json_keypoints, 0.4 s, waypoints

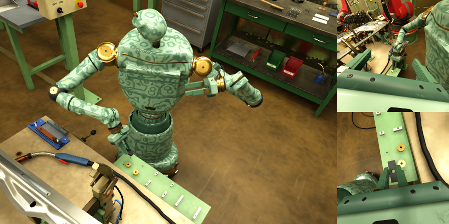R 438 -80 743, 31 49 -82, 86 -52 1, 20. L 363 166 1129, 10 -95 -29, -91 3 -41, 110. Base. Camera 1219 66 1824, -71 3 -70, -7 99 11
{"right": {"points": [401.5, -138.1, 840.9, 421.3, -69.3, 742.6, 455.2, -89.8, 743.1]}, "left": {"points": [351.0, 280.7, 1164.2, 303.5, 168.4, 1102.9, 422.1, 164.5, 1155.9]}, "base": [0.0, 0.0, 0.000]}

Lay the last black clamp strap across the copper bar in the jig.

{"right": {"points": [464.6, -208.3, 855.6, 492.8, -144.6, 757.4, 509.9, -155.0, 757.6]}, "left": {"points": [351.1, 280.4, 1164.2, 303.5, 168.2, 1102.9, 422.2, 164.2, 1155.8]}}
